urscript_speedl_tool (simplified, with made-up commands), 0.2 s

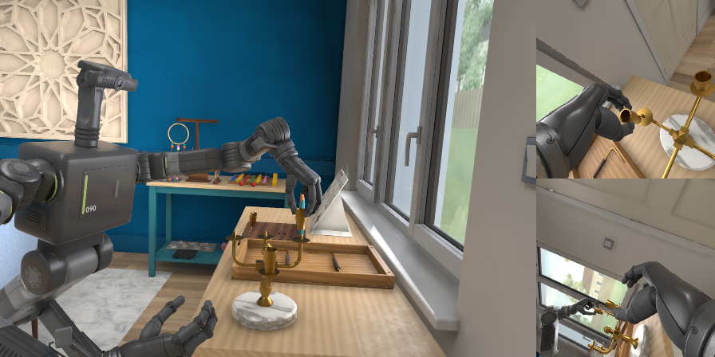R -119 331 661, 44 -42 80, 86 -5 -50, 50, tips 15 14 125, 24 79 125, 6 79 125, -10 40 66, -21 39 59. L 95 220 986, 0 100 0, -85 0 52, 22, tips 14 -28 124, 24 -65 125, 6 -66 125, -10 -43 56, -22 -42 51. Base. Camera 499, 1 14 99, 100 -5 0

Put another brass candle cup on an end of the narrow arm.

right: speedl(in_tool([0.000, 0.000, 0.000, 0.00, 0.00, 0.00]), a=5)
right: rq_move(122)
right: set_thumb([0.000, 0.000, 0.000])
right: set_index([0.000, 0.000, 0.000])
right: set_middle([0.000, 0.000, 0.000])
right: set_ring([0.000, 0.000, 0.000])
right: set_little([0.000, 0.000, 0.000])
left: speedl(in_tool([0.037, -0.035, 0.003, -0.01, 0.02, 0.04]), a=5)
left: rq_move(235)
left: set_thumb([0.000, 0.000, 0.000])
left: set_index([0.000, 0.000, 0.000])
left: set_middle([0.000, 0.000, 0.000])
left: set_ring([0.000, 0.000, 0.000])
left: set_little([0.000, 0.000, 0.000])
set_base([0.000, 0.000, 0.00])
